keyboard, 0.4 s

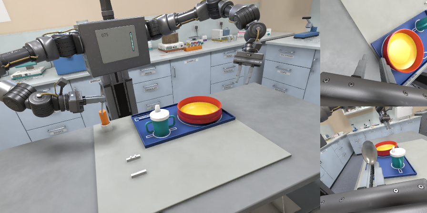R -269 277 681, 89 18 41, 42 0 -91, 6. L 327 299 769, -33 87 -37, -89 -16 42, 30. Base. Camera 466, -5 45 89, 99 11 0

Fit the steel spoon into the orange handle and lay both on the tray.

R> a28 r2 w36 i7 q15 l10 x5
